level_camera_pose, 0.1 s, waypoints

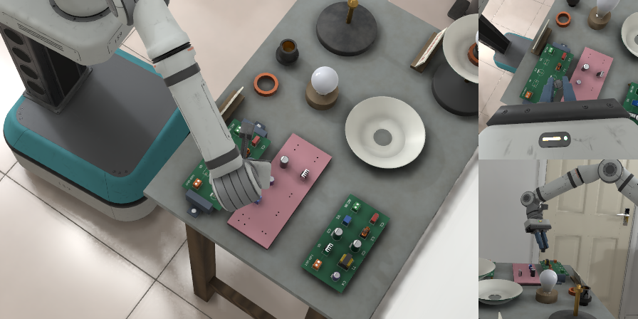R 33 1439 645, 7 82 57, 100 -2 -9, 16. Camera 2357, 2 91 41, 100 -2 0
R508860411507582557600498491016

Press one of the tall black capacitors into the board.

R508860413516582556597498475000
